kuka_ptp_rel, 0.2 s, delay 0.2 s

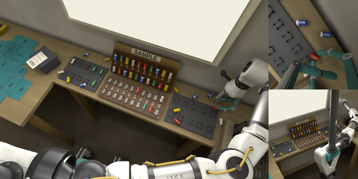R joints 92 75 -80 55 -89 96 -124, 532 -630 40, -3 10 -99, 26 -96 -10, 49, tips 0 53 154, 18 9 199, -17 10 200. Torso joints 247. Base. Camera 95 -335 873, 45 13 -88, 24 -97 -2

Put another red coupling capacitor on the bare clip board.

PTP_REL {A1 -1.29, A2 0.74, A3 -0.17, A4 0.81, A5 0.61, A6 -1.28, A7 0.00}
GRIP(48.9)
